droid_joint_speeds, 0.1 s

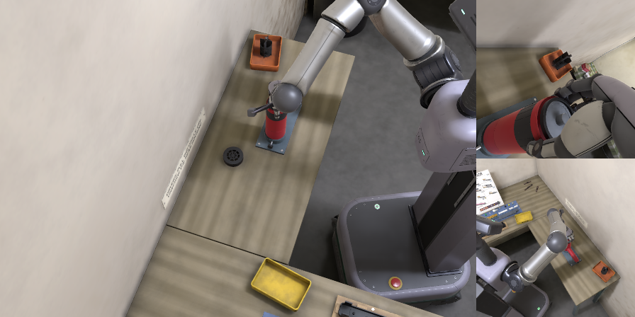R joints 139 24 36 103 -71 -89 144, 472 -182 164, 0 0 -100, -3 -100 0, 50, tips 10 7 104, 19 69 105, 4 71 105, -11 67 102. Torso joints 712. Camera 627 664 1480, -3 -47 -88, -99 11 -3

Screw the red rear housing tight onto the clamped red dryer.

[-0.18, -0.19, -0.09, -0.54, 0.63, -0.33, 0.60, 0.56, 0.000, 0.000, 0.000, 0.000, 0.000, 0.000, 0.000, 0.000, 0.000, 0.000, 0.000, 0.000, 0.000]
